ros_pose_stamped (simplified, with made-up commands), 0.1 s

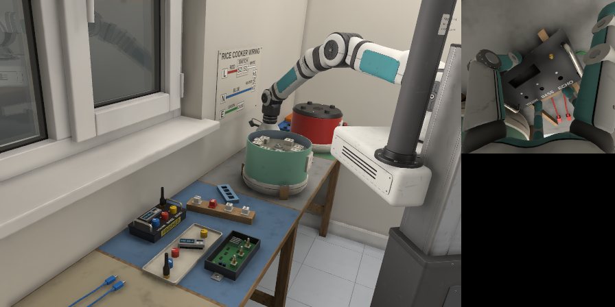R 720 205 20, 0 0 -100, -36 -93 0, 98, tips 0 -55 147, 111 -36 131, 33 46 146, -34 48 147, -109 -36 133. Base. Camera -634 648 579, 91 -19 -37, -18 -98 7
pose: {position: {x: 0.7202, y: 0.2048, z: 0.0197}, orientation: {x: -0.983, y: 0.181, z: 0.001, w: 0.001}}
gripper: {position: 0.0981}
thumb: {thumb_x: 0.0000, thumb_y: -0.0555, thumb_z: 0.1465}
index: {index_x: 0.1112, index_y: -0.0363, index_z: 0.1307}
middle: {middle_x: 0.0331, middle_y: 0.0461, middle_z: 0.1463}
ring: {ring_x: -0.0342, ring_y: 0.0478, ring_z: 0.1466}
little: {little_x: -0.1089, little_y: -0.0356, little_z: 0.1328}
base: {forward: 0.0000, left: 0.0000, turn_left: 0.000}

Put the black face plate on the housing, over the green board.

pose: {position: {x: 0.7205, y: 0.2053, z: 0.0242}, orientation: {x: -0.983, y: 0.181, z: 0.001, w: 0.004}}
gripper: {position: 0.0815}
thumb: {thumb_x: 0.0000, thumb_y: -0.0464, thumb_z: 0.1457}
index: {index_x: 0.1042, index_y: -0.0333, index_z: 0.1367}
middle: {middle_x: 0.0281, middle_y: 0.0381, middle_z: 0.1453}
ring: {ring_x: -0.0292, ring_y: 0.0388, ring_z: 0.1456}
little: {little_x: -0.1029, little_y: -0.0336, little_z: 0.1378}
base: {forward: -0.0001, left: 0.0003, turn_left: 0.000}
